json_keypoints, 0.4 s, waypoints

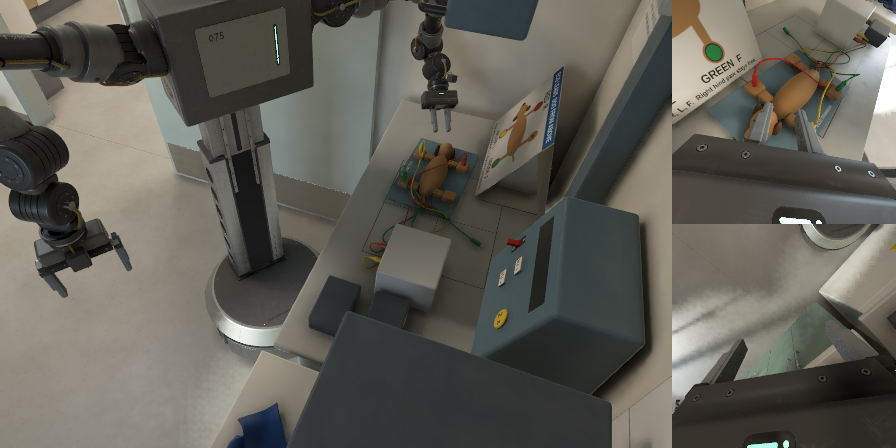R 419 -474 1129, 0 0 -100, 0 100 0, 110. L 225 592 948, 74 -37 -56, -43 -90 3, 32. Base. Camera 1101 -345 1873, -56 35 -75, 52 86 1
{"right": {"points": [419.0, -473.7, 1249.1, 419.0, -538.7, 1129.1, 419.0, -408.7, 1129.2]}, "left": {"points": [135.9, 637.3, 1014.8, 213.5, 569.2, 948.5, 235.9, 615.7, 946.9]}, "base": [0.0, 0.0, 0.000]}

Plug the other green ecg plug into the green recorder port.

{"right": {"points": [419.4, -473.9, 1249.0, 419.4, -538.8, 1128.9, 419.4, -408.8, 1129.0]}, "left": {"points": [259.6, 639.8, 1035.3, 345.7, 577.7, 973.8, 358.7, 626.7, 964.2]}}
